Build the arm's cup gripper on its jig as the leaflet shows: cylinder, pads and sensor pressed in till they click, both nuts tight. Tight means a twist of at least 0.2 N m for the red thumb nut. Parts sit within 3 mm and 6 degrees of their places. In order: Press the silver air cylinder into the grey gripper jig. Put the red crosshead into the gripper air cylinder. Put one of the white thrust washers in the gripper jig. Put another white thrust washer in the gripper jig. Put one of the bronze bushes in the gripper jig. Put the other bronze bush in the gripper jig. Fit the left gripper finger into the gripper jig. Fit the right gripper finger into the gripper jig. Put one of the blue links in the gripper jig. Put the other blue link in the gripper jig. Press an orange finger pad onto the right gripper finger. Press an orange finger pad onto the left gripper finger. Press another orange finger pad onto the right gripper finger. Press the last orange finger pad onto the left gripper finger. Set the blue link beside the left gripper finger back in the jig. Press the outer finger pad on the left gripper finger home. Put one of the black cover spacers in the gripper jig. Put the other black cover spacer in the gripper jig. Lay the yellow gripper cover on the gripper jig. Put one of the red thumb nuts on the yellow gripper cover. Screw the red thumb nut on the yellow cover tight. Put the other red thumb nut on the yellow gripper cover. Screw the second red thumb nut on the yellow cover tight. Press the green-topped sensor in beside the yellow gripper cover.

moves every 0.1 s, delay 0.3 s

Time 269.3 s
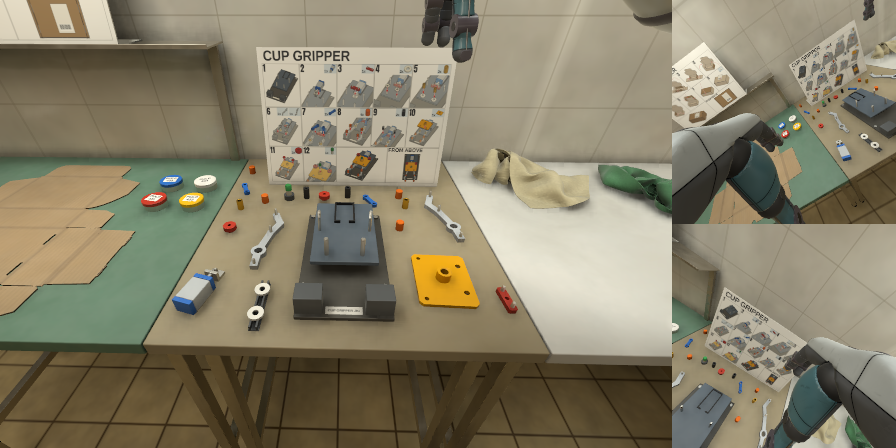C536 R536513369500600499503501600119t521486652i530630654m506630655e615532310 L406518304500600499498499400119t521514652i530370654m506370654e327524218

Li502500500m501500500
Li503500500m502500500
Li503500500m503500500
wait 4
R502507497e509498494 L504507503500496500500t500499500i500504501m500501500
R504516494500499500500e521497486 L508514506500492500500t500496501i500507501m500505500
R508527490e531495478 L512519508500489500500t500493501i500510500m500508500
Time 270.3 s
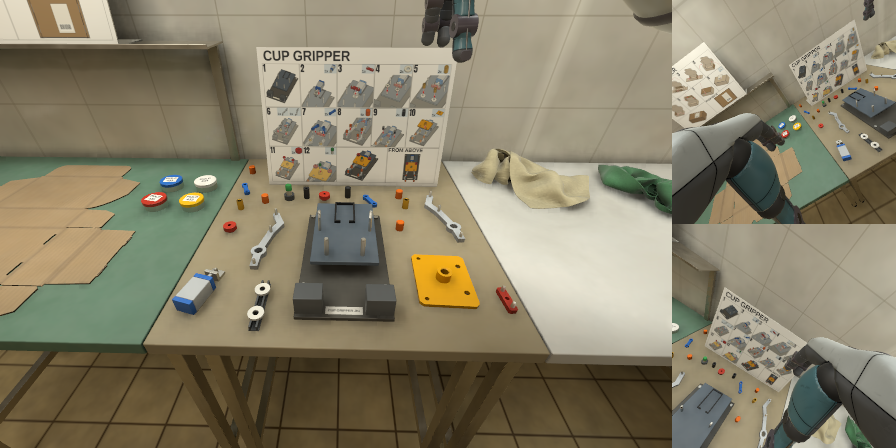C536 R536513369500600499503501600119t521486652i530630654m506630655e615532310 L406518304500600499497499400119t521514652i533371654m509370654e327524218

R511536487500498501500e540493469 L515521509500487500500t500490501i500510500m500510500
R513544484500498501500e543496464 L515523510500486500500t500489500i500510500m500510500
R514549482500498501500e537508467 L515523510501486500500t500490500i500510500m500511500
R513551482500498501500e530521472 L514523510501486500500t500490500i500510500m500511500
R513552482500497501500e528527472 L514523511501486500500t500490500i501510500m500511500
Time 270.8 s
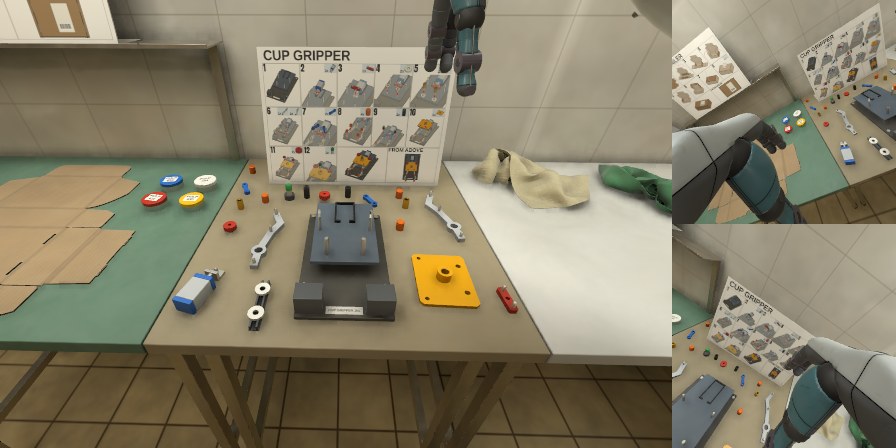C536 R539523365501600499501501600119t521486652i530630654m506630655e627530301 L410526307500600499513499401105t522506653i533382654m509378654e328517218

R513552482e525526472 L515524511500486500500t500489500i501510500m500511500
R513550482499498501500e523524472 L515523510500486500500t500489500i500511500m500511500
R512545484499498501500e519521474 L515523510501487500500t500489500i500510500m500511500
R511540486500498500500e515522477 L514523510501487500500t500490500i500505500m500505500
R507529490500498500500e512518482 L513523510500486500500t500498500i500503500m500505500
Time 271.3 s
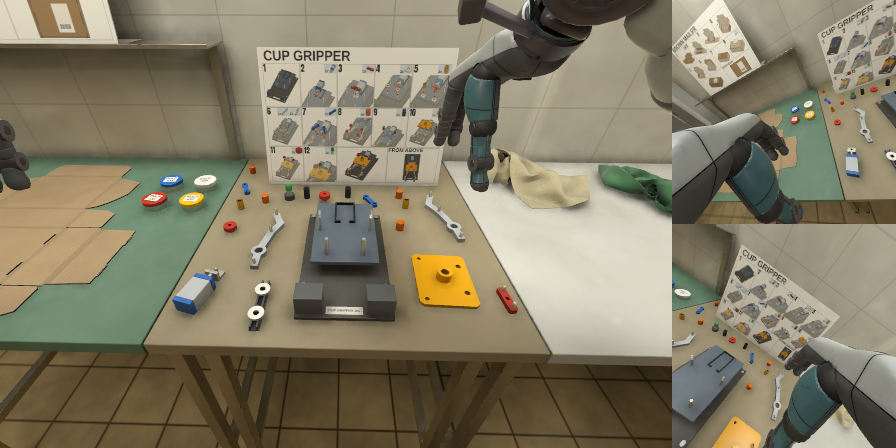C536 R546551356500600500497500600119t521486652i530630654m506630655e644540285 L418539312500600499539499408071t522489653i534399655m509396654e334496220

R505520493 L514524510500486500500t500498500m500504500
R503509497 L515523511501486500500t500501500m500501500
L514523510501486500500t500493499i500504499m500502499
L514523510500487500500t500499500i500501500m500501500
R499500500 L514523510500487500500t500499500
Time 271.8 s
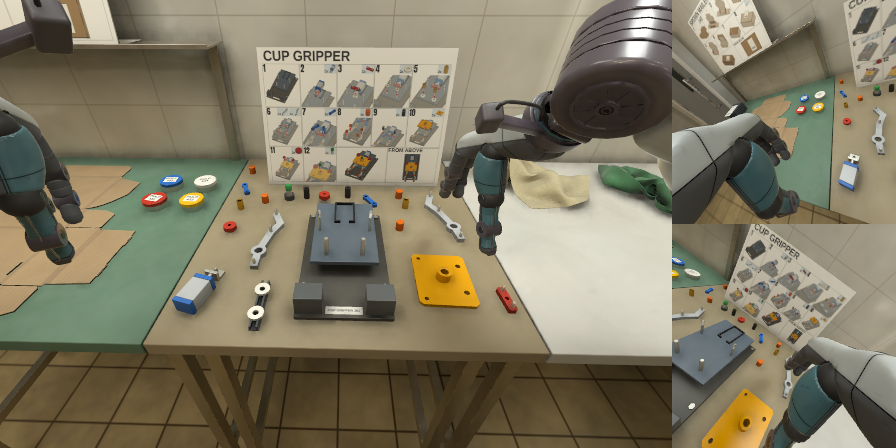C536 R550569349500600500494500600119t521486652i530630654m506630655e651549274 L425552318500600499561499421050t522479653i534408655m509407654e347473233

L514523510500486500500i500498500e528490542
L514524510500486500500i500499500e519507547
L514524511500486500500t500499500e512519549
L513524511500486500500e509525548
L514524510500487500500e512524545
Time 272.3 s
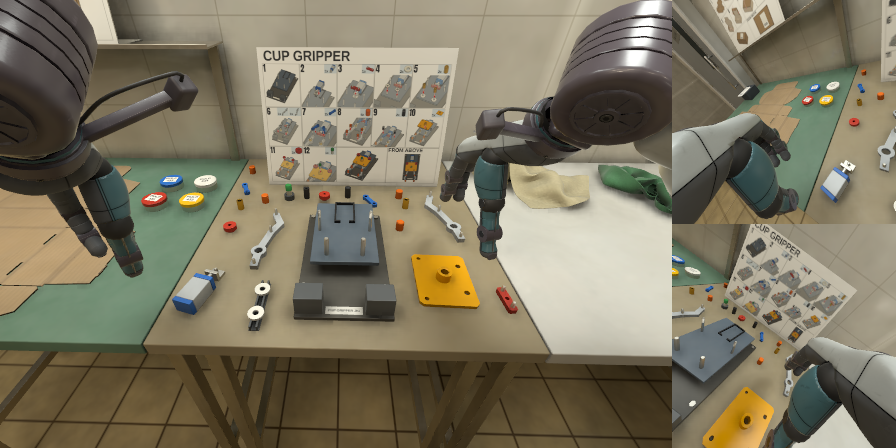C536 R551570349500600499494500600119t521486652i530630654m506630655e651549273 L433564323500600500579500439046t522476653i534409654m509409654e365461254

L514523509500487500500e518515539
L512520508500488500500e516514532
L510515506500491500500e508518525
L505509504e502514514
L501503501500499500500e500505505
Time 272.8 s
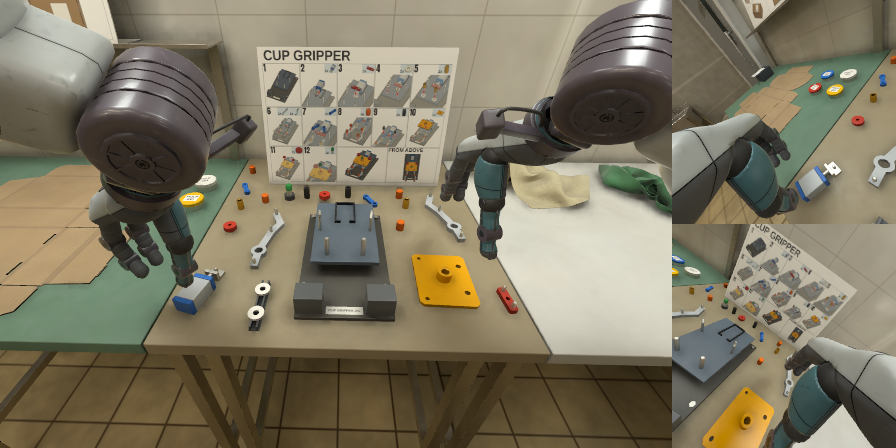C536 R551570349500600499494501600119t521486652i530630654m506630655e652549273 L441577328500600500592500462046t522475653i534409654m509409654e373471278

hold
hold
hold
hold
L500507504
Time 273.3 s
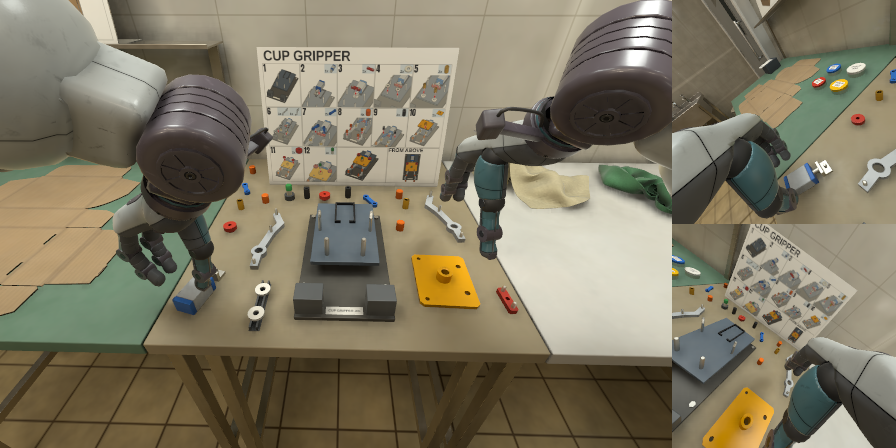C536 R551570349500600500494500600119t521486652i530630654m506630655e652549273 L443581330499600500595501469046t522475653i534409654m509409654e375477285

L501514507500499499500
L502518507
L502519506e500518513
L501517504e495523512
L499514501e494520508
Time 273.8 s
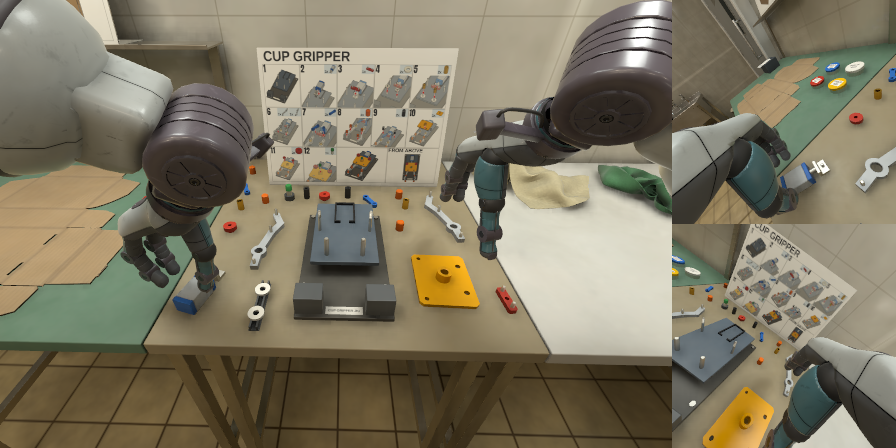C536 R551570349500600500494500600119t521486652i530630654m506630655e652549273 L444584332500600500595500470046t522475653i534409654m509409654e376478287

L499507500e497510504
hold
hold
Lt500499500i500501500m500502500
Lt500496500i500505500m500505500
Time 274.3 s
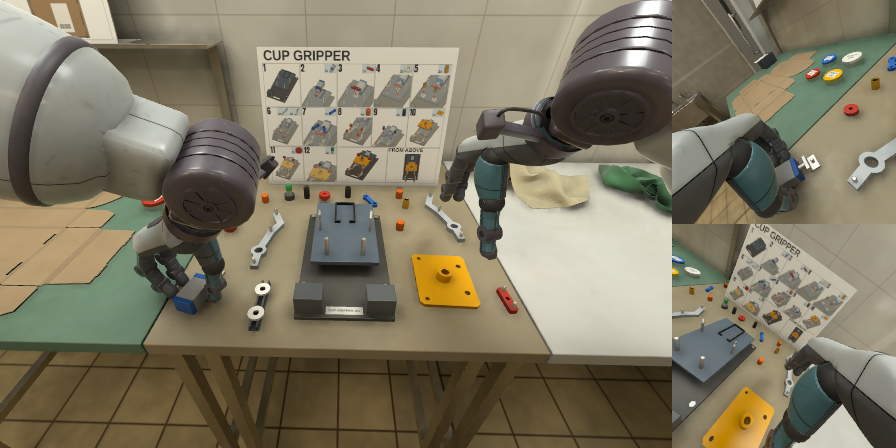C536 R551570349500600500494500600119t521486652i530630654m506630655e652549273 L444592333500600500595500470046t522475653i534409654m509409654e375486292

Lt500496500
Lt500496500i500505500m500505500
Lt500496500i500505500m500505500
Li500505500m500505500
Lt499496500i500505500m500505500
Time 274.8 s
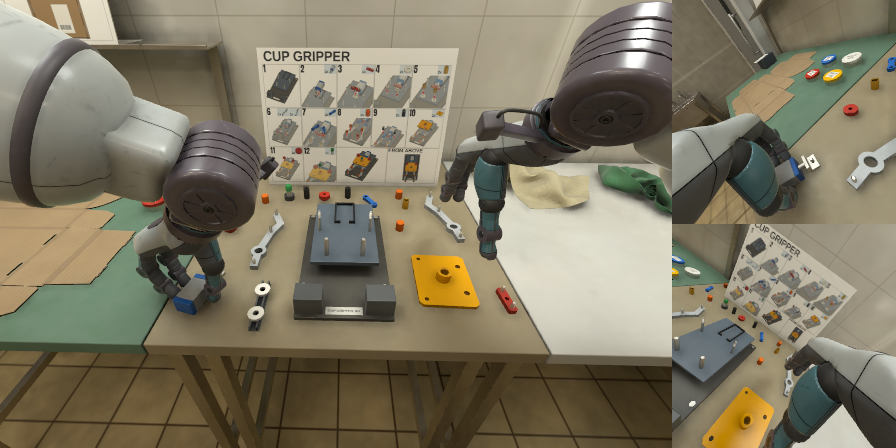C536 R551570349500600499494501600119t521486652i530630654m506630655e652549273 L444592333500600500595500470039t522472653i534413655m509413654e375486292

Lt499496500i500505500m500499500
Lt500496499i500502499m500502499
Lt501485496i499506498m500507497
Lt503475492i498512496m500513495
Lt503473491i498514496m499513495
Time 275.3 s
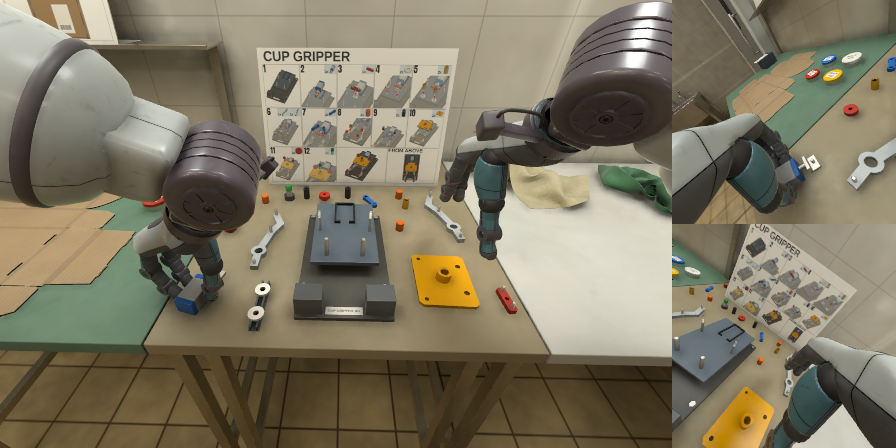C536 R551570349500600499494501600119t521486652i530630654m506630655e652549273 L444592333500600500595500470029t521468653i534419655m509418655e375486292

L500500500t503473492i498515496m499514495
hold
hold
hold
L500497500
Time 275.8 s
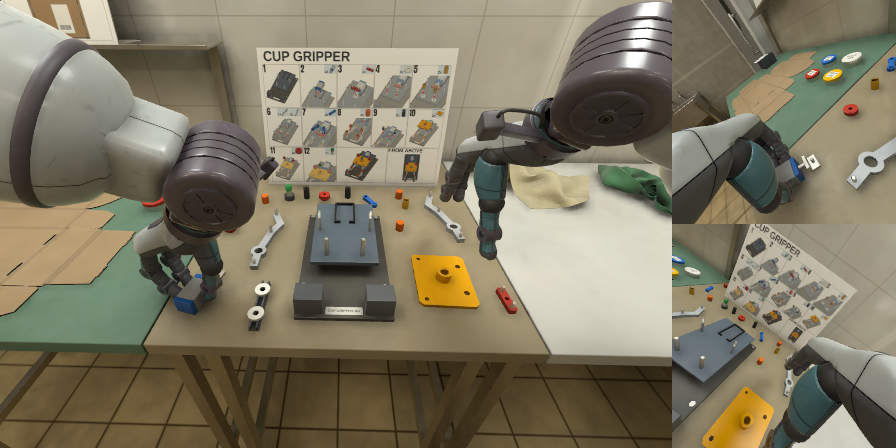C536 R551570349500600499494501600119t521486652i530630654m506630655e652549273 L444592333500600500595500470026t522466653i534419654m509419654e375486292

L500494501
L500490501
L500487500
L500482499
L500477500
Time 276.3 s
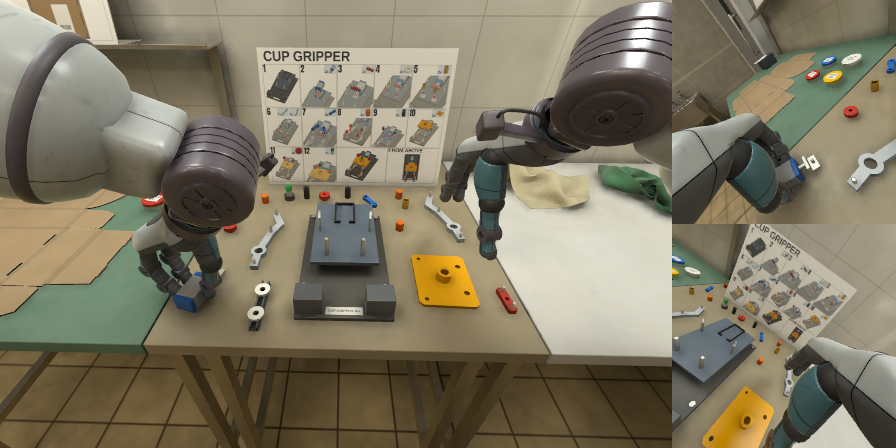C536 R551570349500600499494501600119t521486652i530630654m506630655e652549273 L444591333500600500595500470026t522466653i534420655m509420654e375486292

L500466501500501500500e494488485
L502458502500504500500e494487483
L510464506500514500500
L517477512500523500500
L521490516500528500500
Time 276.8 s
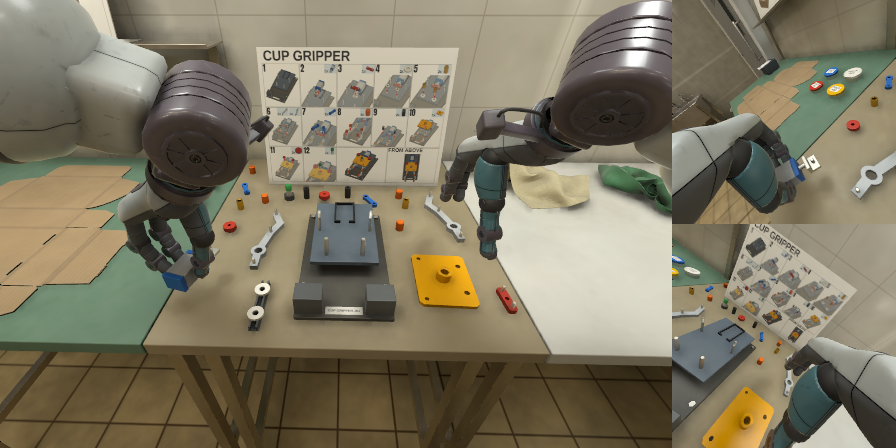C536 R551570349500600499494501600119t521486652i530630654m506630655e651549273 L444577334500600500595500469026t522466653i534420655m509420654e373480286

L522497517500530500500
L522500517500531499500e492509499
L521500516501531499500e489513499
L521500516501530499500
L522501516501530499500
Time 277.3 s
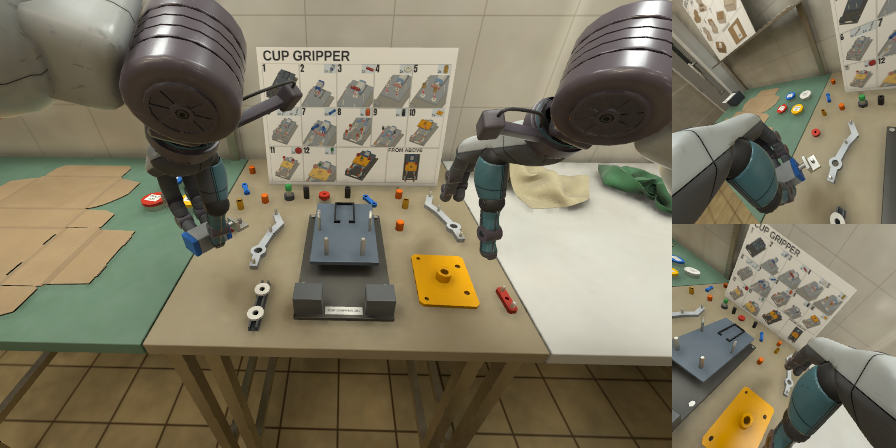C536 R551570349500600499494501600119t521486652i530630654m506630655e651549273 L454568341500600499572499430026t522466653i534420655m509420654e372477282

L523501517501531498500
L522500517501531498500
L521500516501530499500e490516501
L521501516500530499500
L522501517500531498500
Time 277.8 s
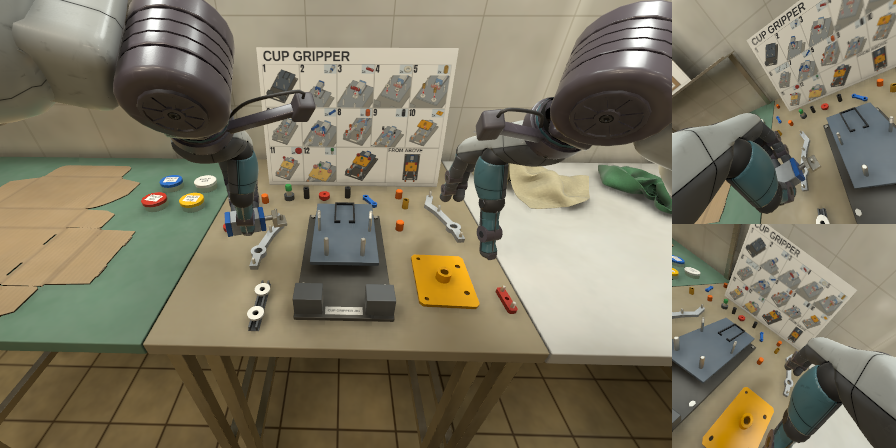C536 R551570349500600499494501600119t521486652i530630654m506630655e651549273 L466568350500600499523499403026t522466653i534420655m509420654e368482283

L522500517500531498500
L522500517501530498500
L522500517501530498500e502516512
L522500517500530499500
L522501517500530499500
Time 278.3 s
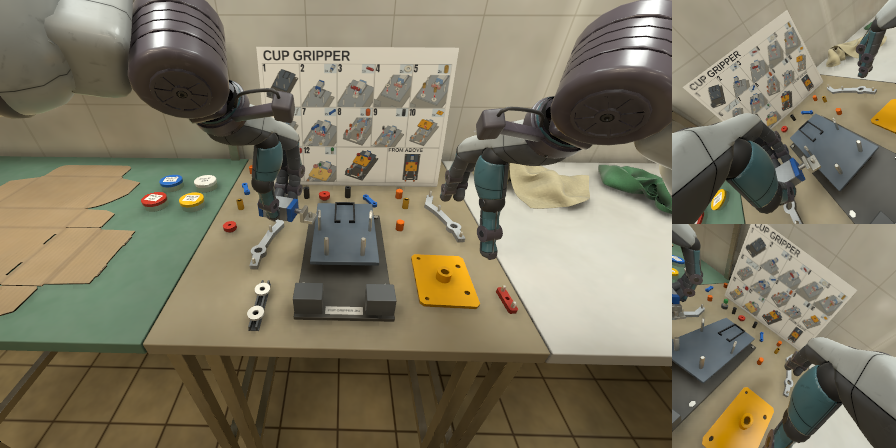C536 R551570349500600500494500600119t521486652i530630654m506630655e652549273 L477568358499600499467498406026t522466653i534420655m509420654e366488285

L523501517500530498500
L522501517500530498500e512526524
L522501517500531499500e515530527
L522501517500531499500e520531529
L522501517500530499500e524530529
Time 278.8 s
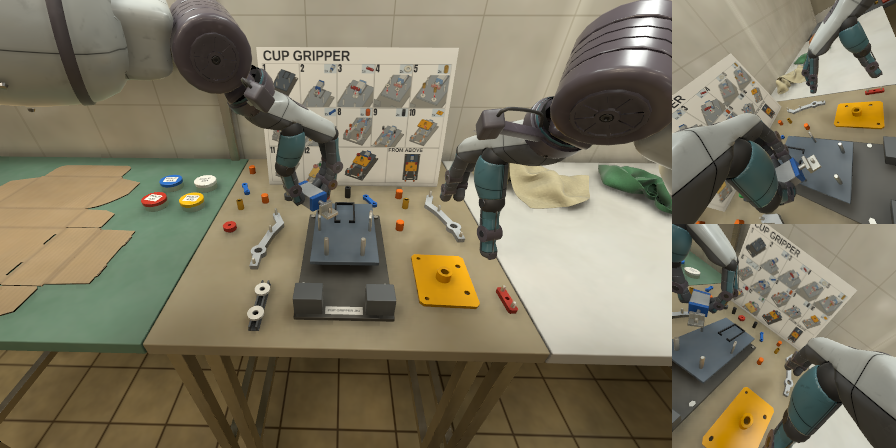C536 R551570349500600500494500600119t521486652i530630654m506630655e651549273 L489568367499600499422499438026t522466653i534420655m509420654e370495293

L522503516500529499500e530528530
L520514514500525500500e529529527
L516525511500520500500e525527522
L508527506500512500500
L502521502500504500500
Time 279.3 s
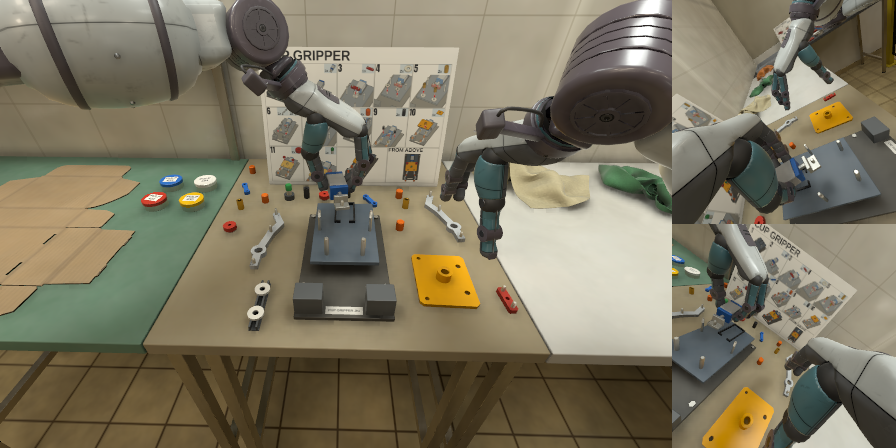C536 R551570349500600499494501600119t521486652i530630654m506630655e651549273 L501569376500600500401500489026t522466653i534420655m509420654e382510309

L500511500
L500503499
hold
hold
L499503500499500501500
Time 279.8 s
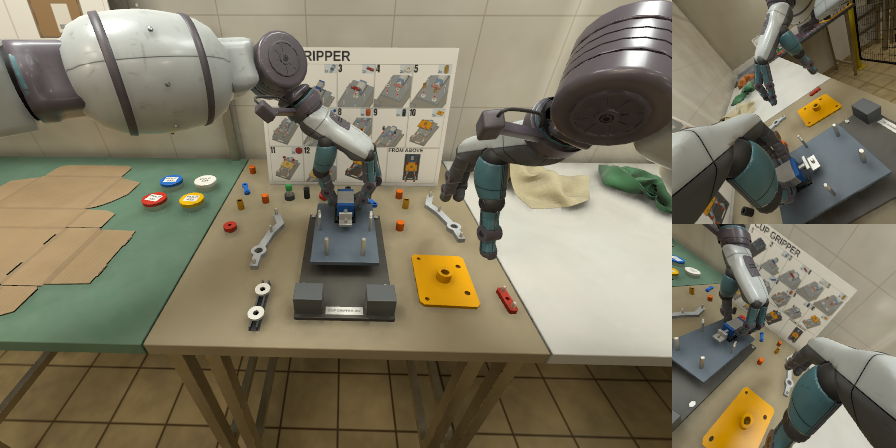C536 R551570349500600499494501600119t521486652i530630654m506630655e652549273 L504580378500600500400500503026t522466653i534420655m509420654e390520315

L499505500498500501500
L500507500
L500506500
L500504500
hold
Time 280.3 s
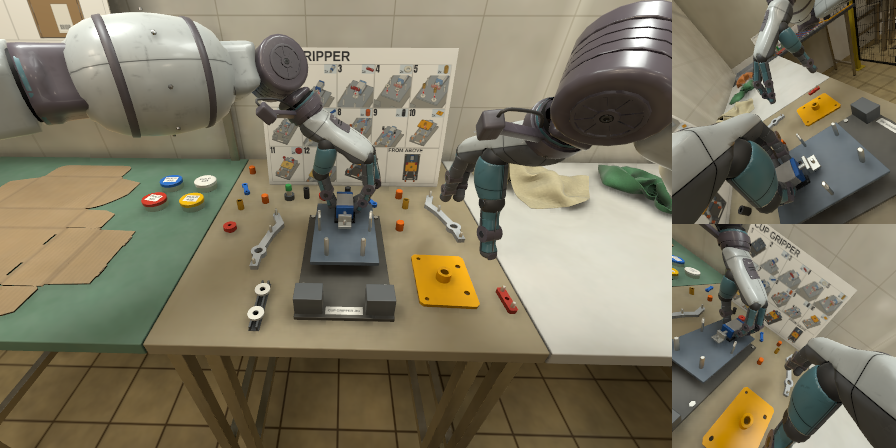C536 R551570349500600499494501600119t521486652i530630654m506630655e652549273 L504582378499600498400499503026t522466653i534420655m509420654e390520315

hold
hold
L500503500
L500506500
L500506500
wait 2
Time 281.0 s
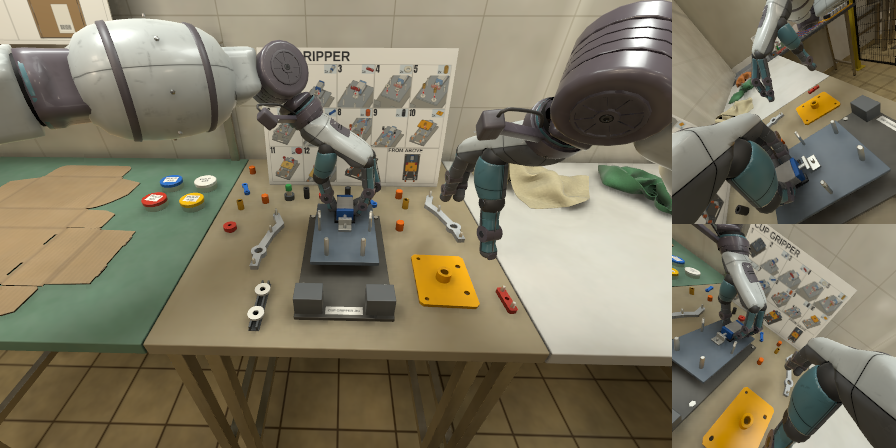C536 R551570349500600500494500600119t521486652i530630654m506630655e652549273 L504583378499600498400499503026t522466653i534420655m509420654e390521316

L499503500
L499501500
L500499500
L500497500
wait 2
L500499500
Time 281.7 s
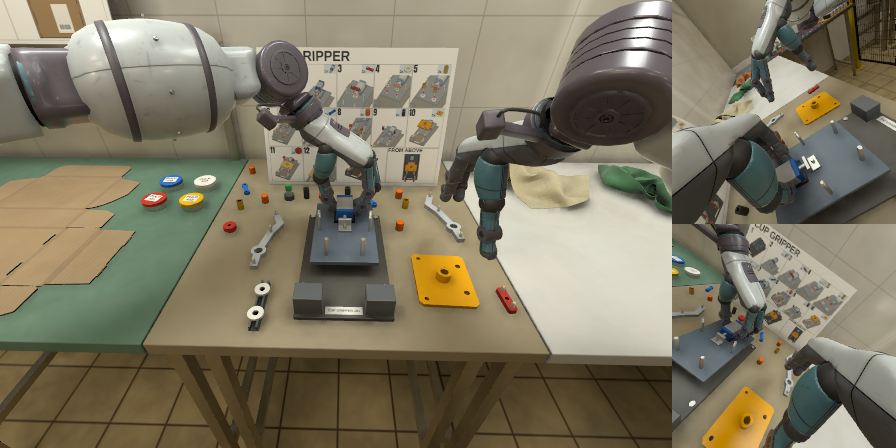C536 R551570349500600499494501600119t521486652i530630654m506630655e651549273 L504583378499600498400499503026t522466653i534420655m509420654e390521315

hold
hold
L500500500t502479494i498511497m500510497
Lt501493498i499504499m500503499
Lt500501500i500499500m500499500
hold
Li500499500m500499500
Lt500500499i500499500
Lt500502500i500497500m500497500
Lt500506500i500492500m500493500
Lt500507501m500492500
Lt500504500m500495500
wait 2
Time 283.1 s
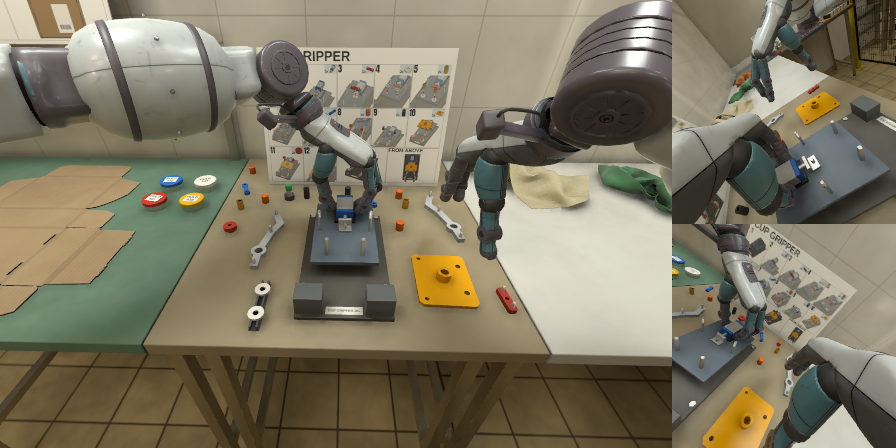C536 R551570349500600499494501600119t521486652i530630654m506630655e652549273 L504583378499600498400499503036t522471653i534414655m509415654e390521315

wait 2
R500496500
R500493500
R500491500
R500492500
hold
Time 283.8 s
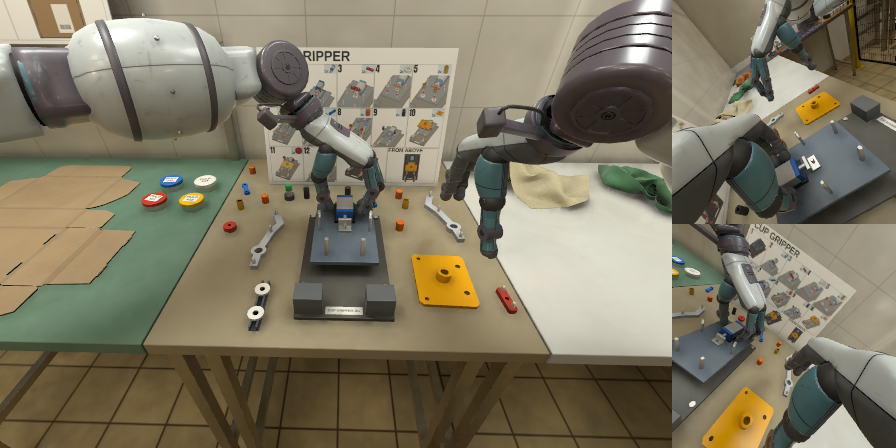C536 R551569349500600499494500600119t521486652i530630654m506630655e651549273 L504583378499600498400499503044t522475653i534409655m509410654e390521315

R500499500
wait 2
Rm500499500
Ri497500500m500482500
Ri494500500m500450485
Ri493500499m502434457
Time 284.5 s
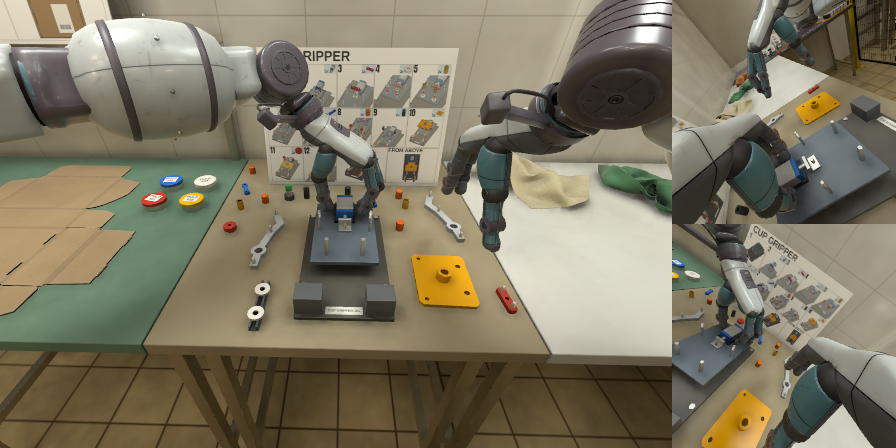C536 R551566349500600499494500600119t521486652i530630654m506630654e651548274 L504583378499600498400499503044t522475653i534409655m509410654e390521316

Ri495500499m503449443
Rm503477458
hold
Rm500499494
hold
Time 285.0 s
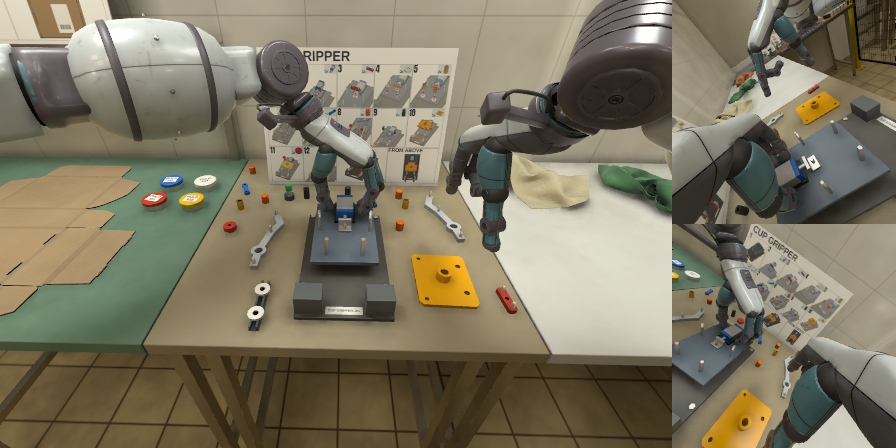C536 R551566349500600499494500600086t521486652i522629653m508557604e651548274 L504583378499600498400499503044t522475653i534409655m509410654e390521316

hold
hold
R502502498500500497500t500502501i500490502 L499491500
R503505495500500493500t500506501i500487502 L497480501
R504507492501500490500t500509501i500486501 L486470504500495500500
R504507492501500489500t500511501i500489500 L473469507500490500500
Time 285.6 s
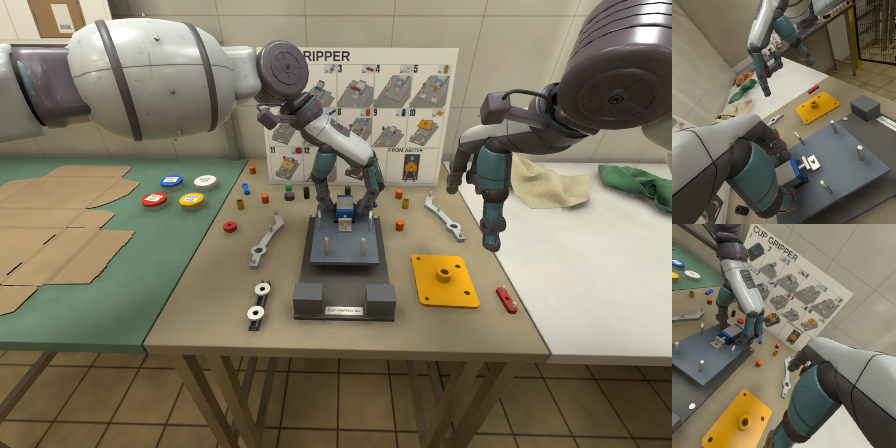C536 R551566349500600499494501600085t521486652i522629653m508554593e651548274 L504583378499600498400499503044t522475653i534409655m509410654e390521315

R504508491500500489500t500511501i500490500 L457479511501484500500
R503508492500500489500i500490500 L446493515501480500500e463494474
R504508492501500489500t500504498i500489500 L440500517500478499500e461500472
R504508493501501488500t500506499i500494500 L440501517500478499500e464498471
R505509492500501488500t500509499i500495500 L445500515501480500500e470495473
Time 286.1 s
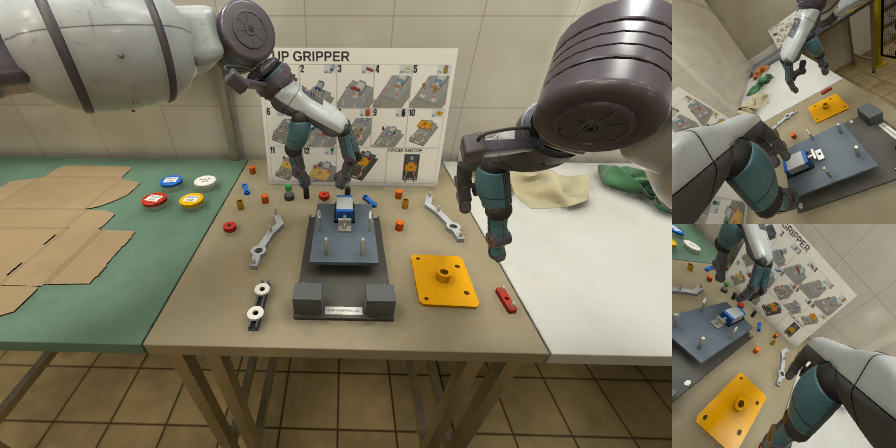C536 R554570345518598500494501600059t522501654i522608654m508554593e649547277 L490570382499600499401498485044t522475653i534409655m509410654e382514310

R505509492500500489500t500510500i500495500 L451499513501482501500e475497476
R505508492500500489500t500511500e495489507 L464499510501486501500
R504509492500500489500t500506500e495482507 L477500507501491501500
R505509492501500489500t500504500e495481506 L489500503
R505510492501500489500t500504500e496482506 L496501501500499501500
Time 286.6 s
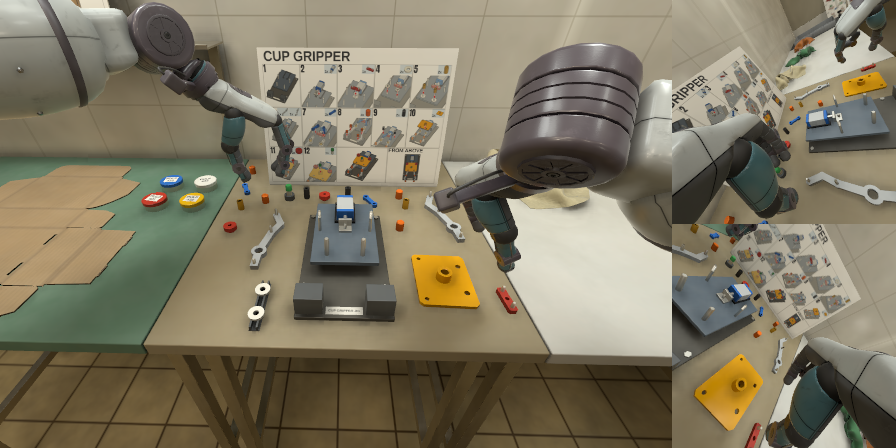C536 R558575340538593502495500600042t522512653i522596654m508554593e647547280 L460570390500600499414500450044t522475653i534409655m509410654e365513295

R505509492500500489500t500505500i500494500m500500499e495481507 L500500500
R505508492500500489500t500501500i499500500m500500501e492480508
R505509492500501489500t500502500i500499500m500500501e492483509
R504509492500501489500t500500501i500503500e492483510
R504510492500500489500e490476510
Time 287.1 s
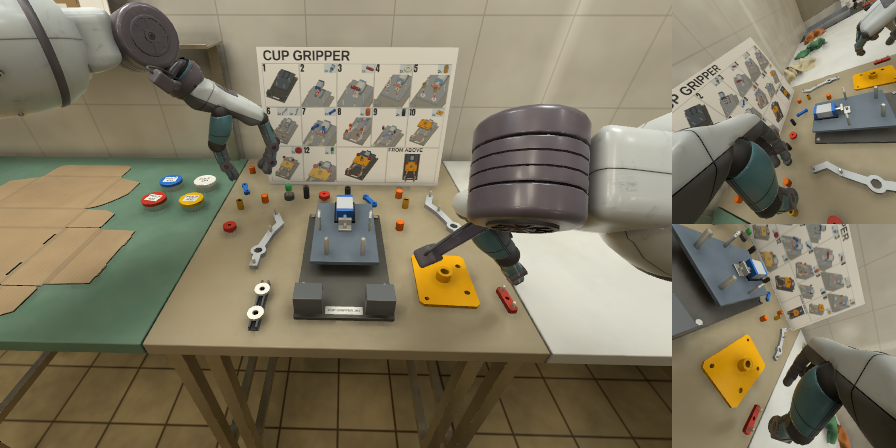C536 R561579336556583503495500600032t522521653i522592654m508554592e645537283 L456570391499600499416499445044t522475653i534409655m509410654e362512292

R504509492500500489500e485466511
R504508493500500490500e485465509 Le500499500
R503506495500500493500t500500499e487469507
R503504496500501496500e493482504
hold
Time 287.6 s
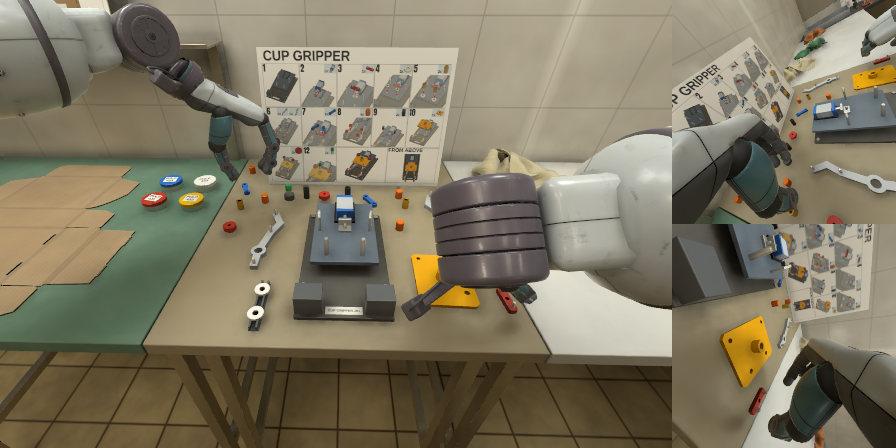C536 R564584332572569503495501600034t522521654i522595654m508554593e639525289 L456571391499600499416499445044t522475653i534409655m509410654e362512292

hold
hold
R499506501500499500500e499498501
R499512501e495495503
R499515500500499500500e494495504
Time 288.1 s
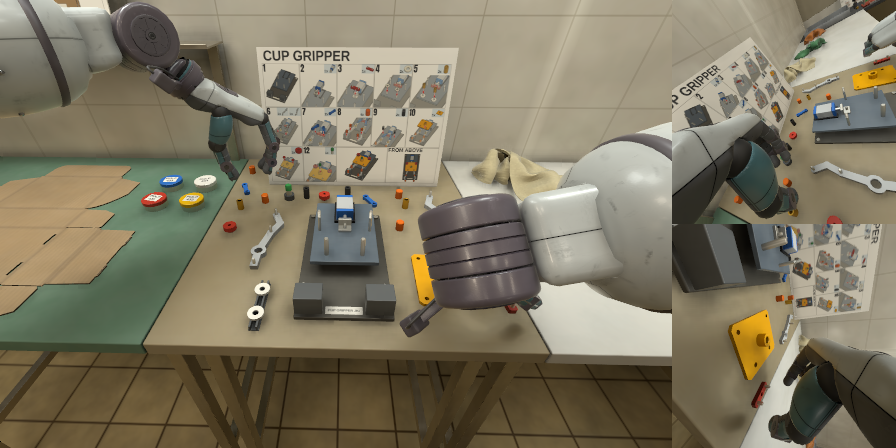C536 R566584330575566503496501600034t522521653i522595654m508554593e635516291 L456570391499600499416499445044t522475653i534409655m509410654e362512292

R499515500e495499504
R500514500e499504503
R500511500e498505503
R500506500
hold
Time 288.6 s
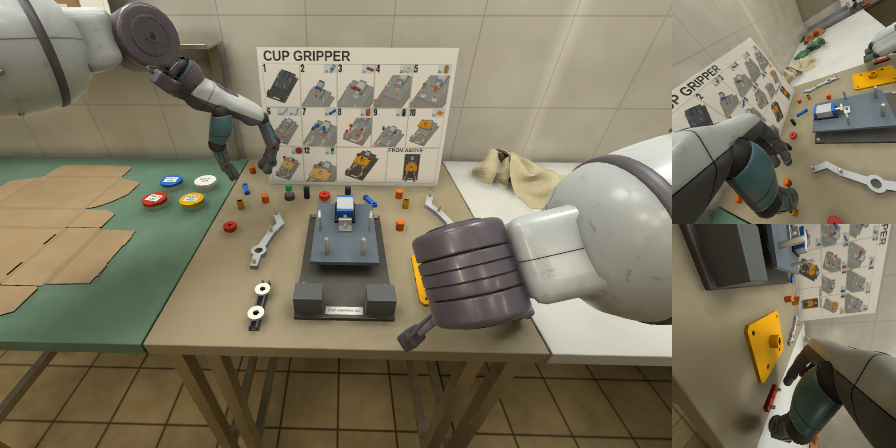C536 R565591331576565504494500600034t522521653i522595654m508554593e633514292 L456570391499600499416499445044t522475653i534409655m509410654e362512292

hold
R500500500t500501500i500499500
Rt500505500i500496500
hold
Ri500496500
Rt500503500i500496500
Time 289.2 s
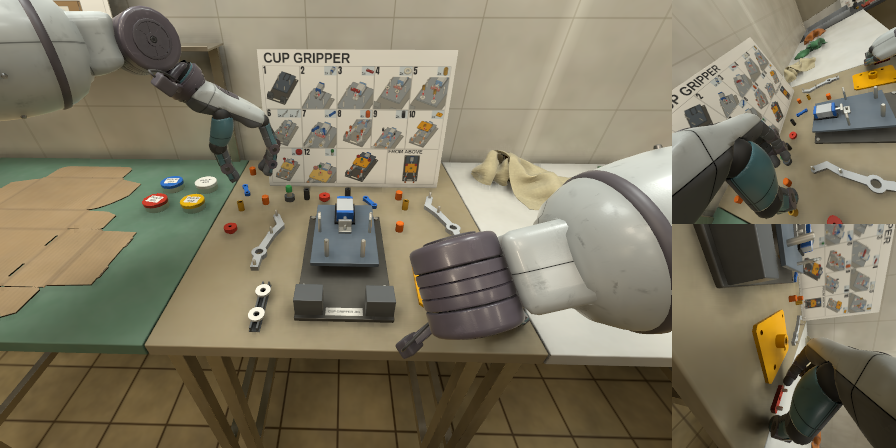C536 R565594331575566504494501600033t522521653i522595654m508554593e633517293 L456571392499600499416499445044t522475653i534409655m509410654e362512293

Rt499503500i500496500
Rt500503500i501496500
Rt500503500i501496500
Rt500499500i500499500
Rt500504499i500496499m500500498
Rt501508498i501492498m500499496
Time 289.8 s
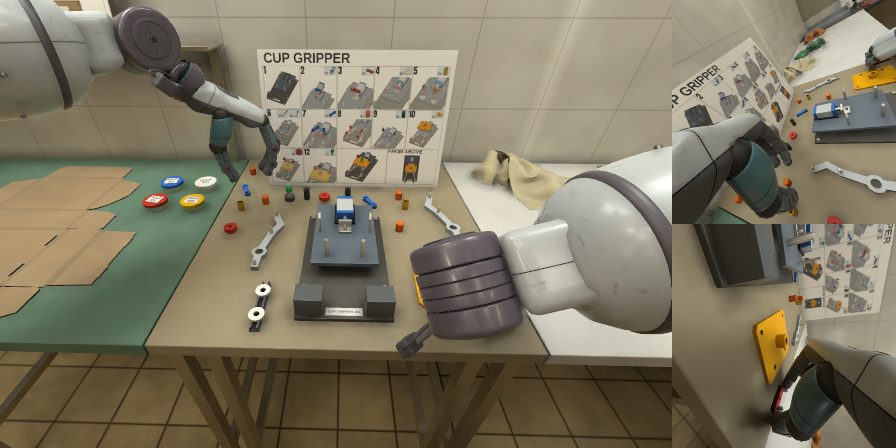C536 R565594331575566504494501600024t521527653i522588655m509554593e633517293 L456571392499600499416499445044t522475653i534409655m509410654e362512293

Rt501511498i501490498
Rm500500496
Rt501510499i501491499m500500496
Rm500500496
Ri501490498m500500496
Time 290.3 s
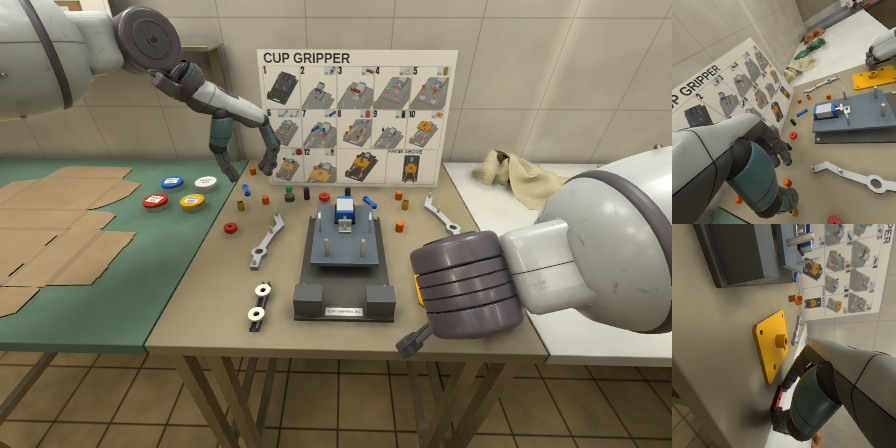C536 R565594331575566504494500600019t521530652i523585654m509554590e633517293 L456571392499600499416499445044t522475653i534409655m509410654e362512293

Rm500500496
R501501500
R500498500t502510498i501491498m500500496
R500494500
R500490500m500501498
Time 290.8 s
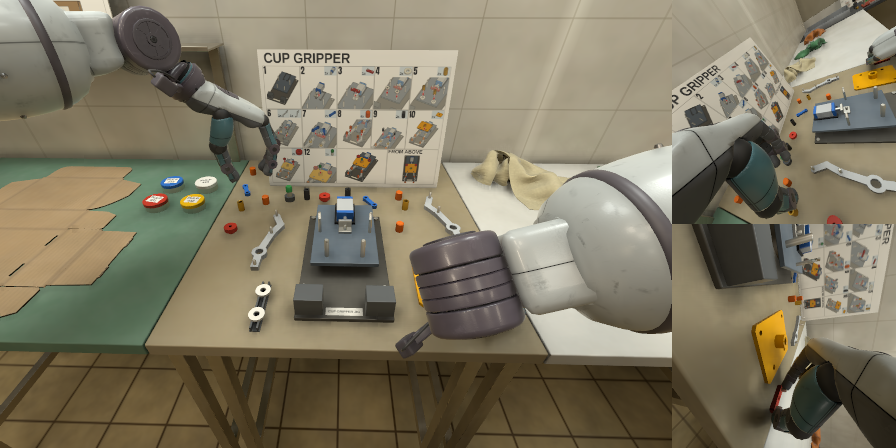C536 R565594331575566504494500600018t521530653i523584654m509554584e633517293 L456571392499600499416499445044t522475653i534409655m509410654e362512293

R500487500t500506499i500495499m500502498
R499484500t500504500i500496500m500501500
R500480500m500500501
R500470500m500500502e503482491
R498460501500499500500t500505499m500500502e504475488
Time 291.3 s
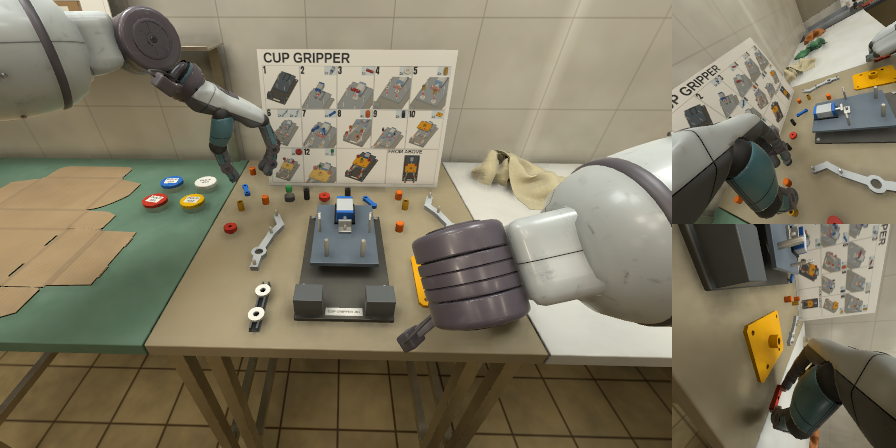C536 R565590331575566504494501600019t522530653i523585654m509555579e634515292 L456571392499600499416499445044t522475653i534409655m509410654e362512293

R489459504500493500500i501495499
R479464508500486500500
R470480513500479500500
R464494517500474500500t501507499i501494499m500500499e498494499
R462500518501472500500t501508498i501493498m500500498e499498499
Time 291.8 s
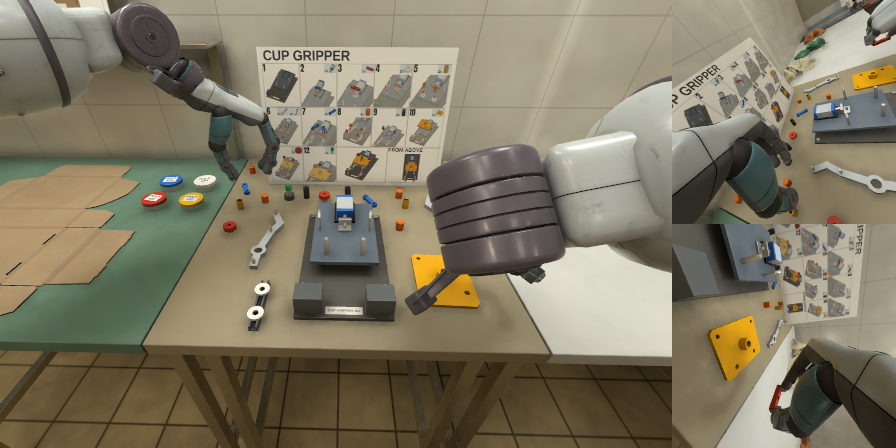C536 R562570332575566510487500599019t522530653i523585655m509555581e635503287 L456570391499600499416499445044t522475653i534409655m509410654e362512292

R462501518501472500500t501509498i501491498e504503498
R462501518500471501500t501510498i501490498e506508496
R462500519500471501500t500511498i501489498e509509495
R463500519500471502500t501511498m500501499e510508493
R463502519500471502500t501512497i502488497e510510494
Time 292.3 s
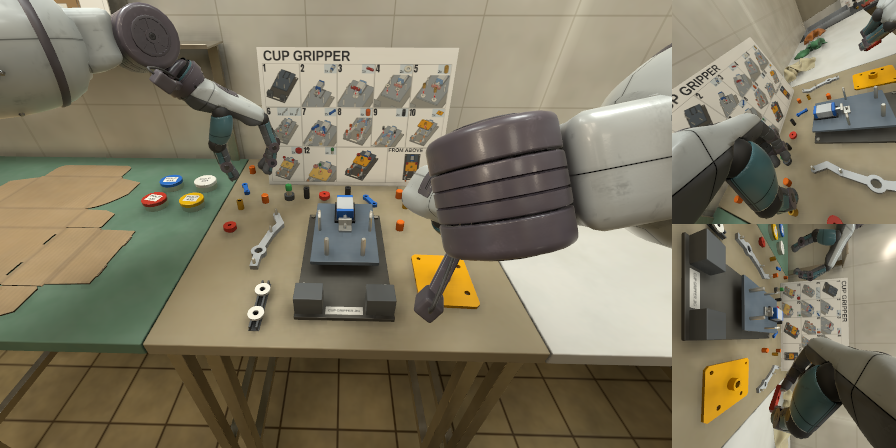C536 R544567341565565539447501585019t522531653i523585655m509555580e634502287 L456571391499600499416499445044t522475653i534409655m509410654e362512292

R464501520500471501500e507509496
R464502521500471501500e505507498
R464501521500471502500e504505499
R465504520500471502500e498504503
R472515517500477501500
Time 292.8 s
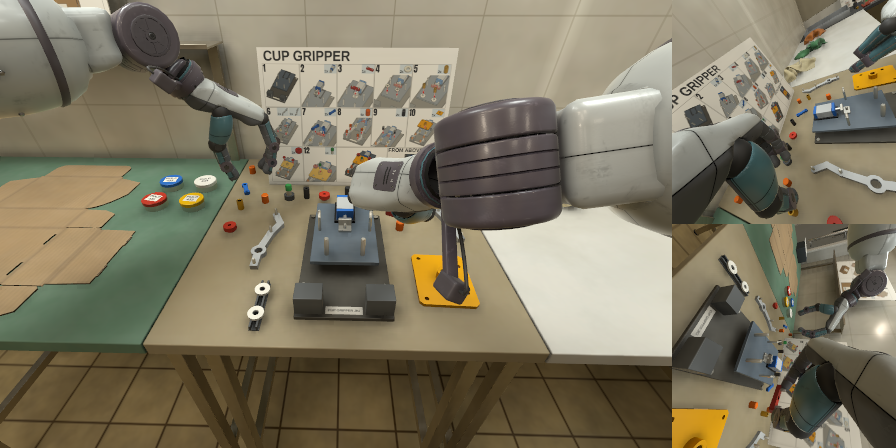C536 R522567353537566566412501548019t522531653i523584655m509556579e636505286 L456570391499600499416499445044t522475653i534409655m509410654e362512292

R481527513500484501500
R490529507499491501500
R497522503
R500512499500499501500t501510498i501490498
R501504499t500507499i500494499
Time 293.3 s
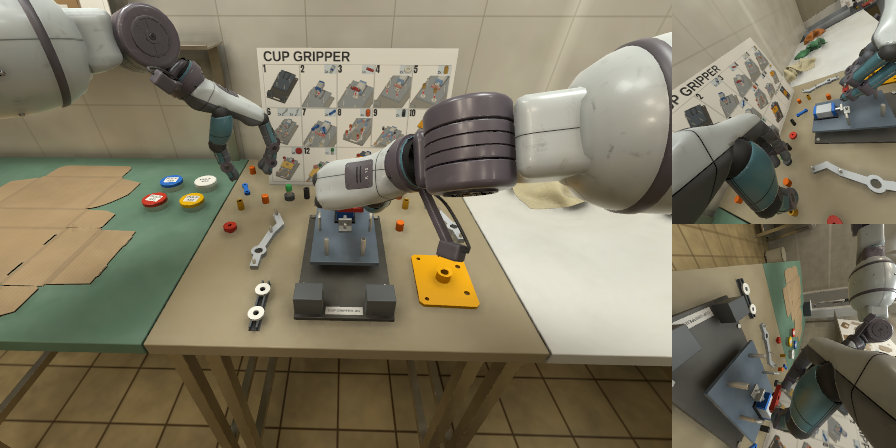C536 R505573362505566575400501506019t522531653i523584655m509556579e634508289 L456571391499600499416499445044t522475653i534409655m509410654e362512293

Rt500506499i500495499m500499501
Rm500499502
hold
Rm500500502
R500501500500499501500
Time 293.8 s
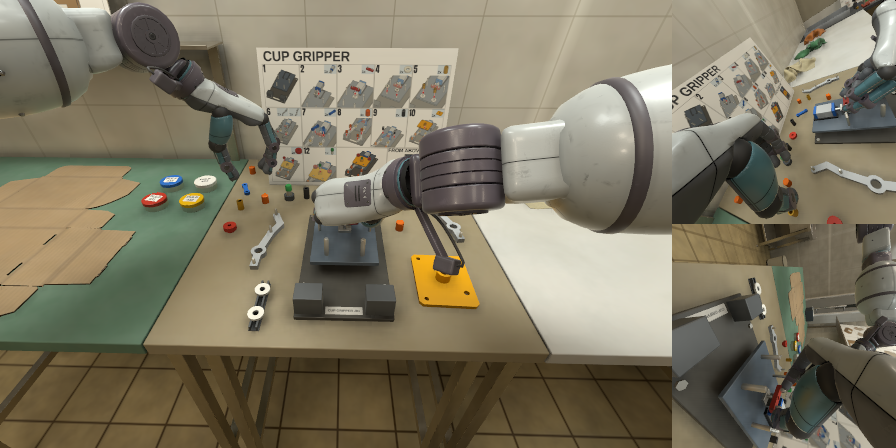C536 R504579363502566575400500503019t522530653i523585655m509556579e634513291 L456570391499600499416499445044t522475653i534409655m509410654e362512293

R500501501500498501500
R500502501500497501500
R500503501500498501500
R500505500500499501500
R500506500
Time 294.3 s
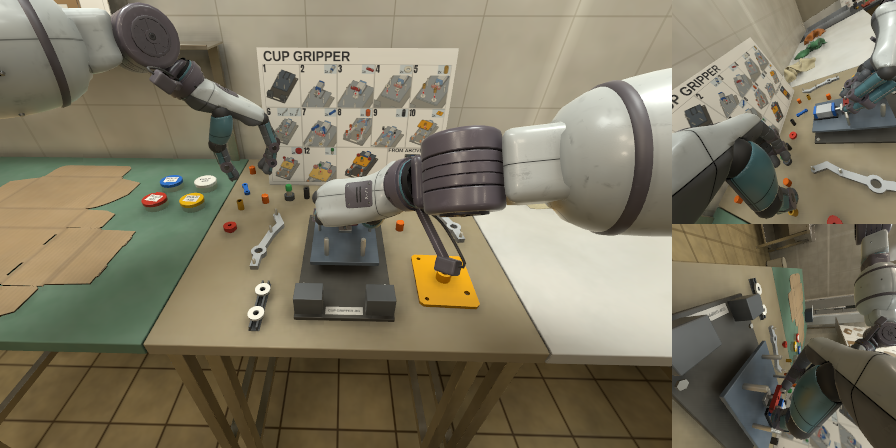C536 R504579363501566575400499502019t522530653i523585655m509555581e635513290 L456571391499600499416499445044t522475653i534409655m509410654e362512292

R500505500
hold
hold
hold
R500501500500501500500
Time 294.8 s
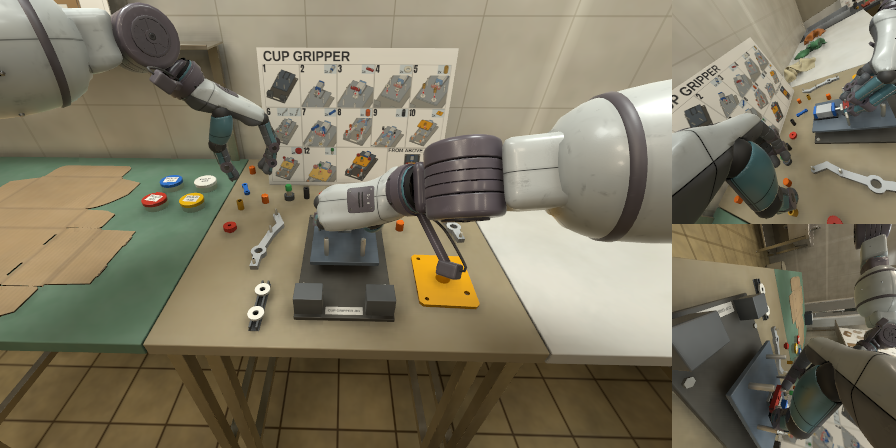C536 R504581363498566575400497500019t521530653i523585655m509555581e636515290 L456571391499600499416499445044t522475653i534409655m509410654e362512292

R500502500
R500501500500501500500
hold
hold
hold
